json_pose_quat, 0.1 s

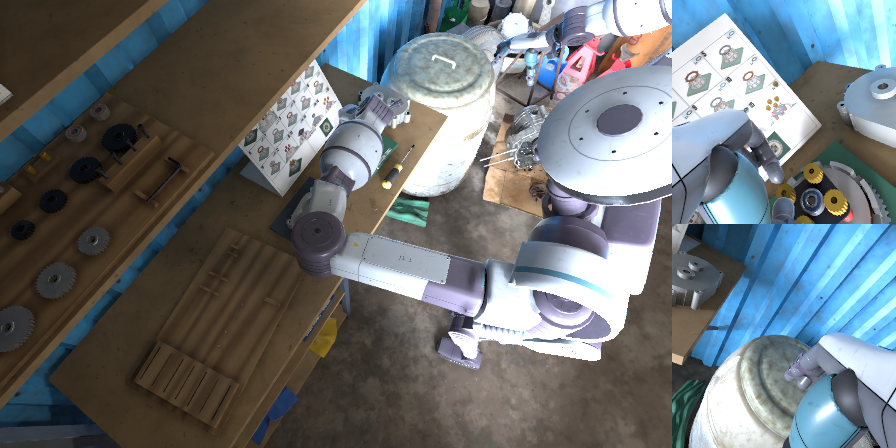R 300 -653 152, -1 0 -100, 94 -35 0, 119, tips 21 -14 152, 30 130 154, 6 130 155. L 699 -213 100, -1 -1 -100, -92 38 1, 9, tips 24 -38 133, 26 -79 135, 9 -55 92. Base. Camera 324 556 1185, 23 -37 -90, -89 -44 -5
{"right": {"position": [0.300, -0.653, 0.152], "rotation": [0.000, 0.821, 0.570, -0.003], "gripper": 0.119, "thumb": [0.021, -0.014, 0.152], "index": [0.030, 0.130, 0.154], "middle": [0.006, 0.130, 0.155]}, "left": {"position": [0.699, -0.213, 0.100], "rotation": [0.009, 0.555, -0.832, 0.002], "gripper": 0.009, "thumb": [0.024, -0.038, 0.133], "index": [0.026, -0.079, 0.135], "middle": [0.009, -0.055, 0.092]}, "base": [0.000, 0.000, 0.000]}

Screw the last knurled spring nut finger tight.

{"right": {"position": [0.299, -0.654, 0.151]}, "left": {"position": [0.697, -0.214, 0.100], "rotation": [-0.003, 0.735, -0.678, -0.002], "index": [0.027, -0.079, 0.135]}}
